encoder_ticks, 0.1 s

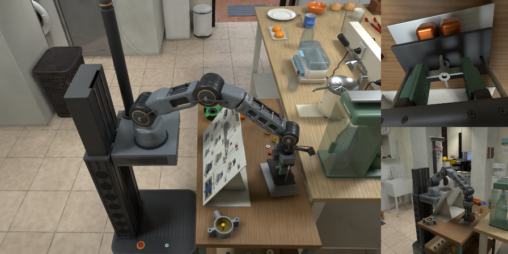R joints 16 55 67 0 58 -23, 622 -161 969, 1 0 -100, 12 -99 1, 49. Torso joints 585. Base. Camera 301 -969 1964, -4 72 -69, 100 2 -4
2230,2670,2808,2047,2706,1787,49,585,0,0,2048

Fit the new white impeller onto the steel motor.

2230,2676,2808,2047,2701,1787,39,585,0,0,2048
